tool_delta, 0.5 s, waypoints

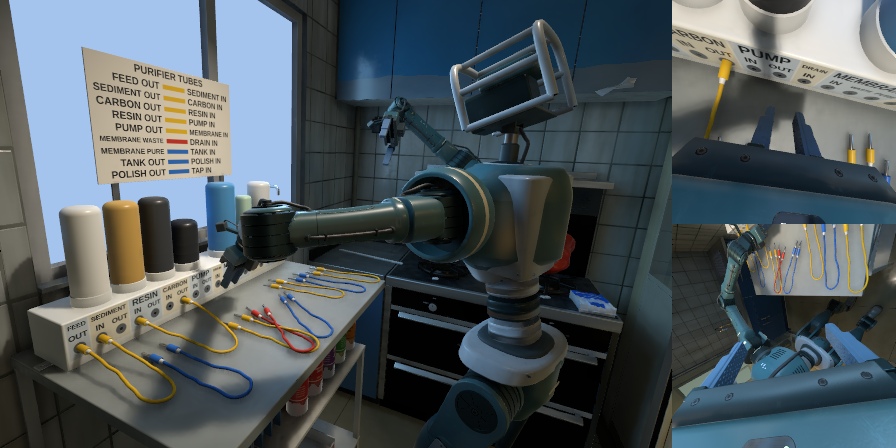R 159 -7 1117, -28 69 -67, 23 72 65, 110. L -275 360 854, -46 87 21, 41 0 91, 26. Base. Camera 431, 1 22 98, 100 -4 0

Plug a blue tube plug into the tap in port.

R500500500 L444684468502501496500 B500500500
